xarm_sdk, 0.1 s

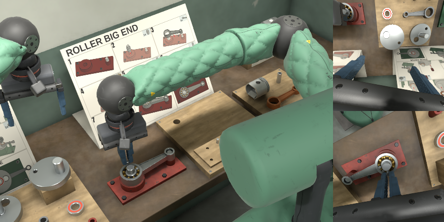R 557 248 934, 0 0 -100, -10 99 0, 6. L 630 432 1082, 2 5 -100, -2 100 5, 110. Camera -211 351 1743, 73 -21 -65, -31 -95 -5
right.set_servo_cartesian([557.1, 248.3, 933.8, 180.0, 0.1, -174.1])
right.set_gripper_position(48)
left.set_servo_cartesian([629.8, 432.0, 1082.2, 177.4, 1.1, -178.9])
left.set_gripper_position(850)

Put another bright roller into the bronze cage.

right.set_servo_cartesian([558.0, 247.6, 929.5, 179.9, 0.2, -174.2])
right.set_gripper_position(2)
left.set_servo_cartesian([628.5, 432.6, 1082.1, 177.3, 1.0, -179.0])
